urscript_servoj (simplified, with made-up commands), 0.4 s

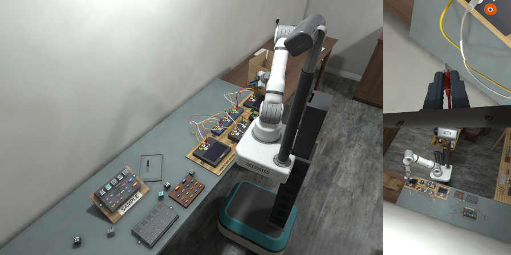R joints 75 38 122 -82 -44 -19, 339 -461 184, 75 -16 -64, -31 77 -55, 9. Torso joints 599. Base. Camera -178 1125 1279, 40 -61 -68, -85 -52 -4
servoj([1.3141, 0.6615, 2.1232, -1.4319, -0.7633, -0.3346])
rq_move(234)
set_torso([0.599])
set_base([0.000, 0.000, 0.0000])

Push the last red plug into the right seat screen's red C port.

servoj([1.3755, 0.7047, 2.1469, -1.4291, -0.7819, -0.1278])
rq_move(254)
set_base([0.000, 0.000, 0.0001])
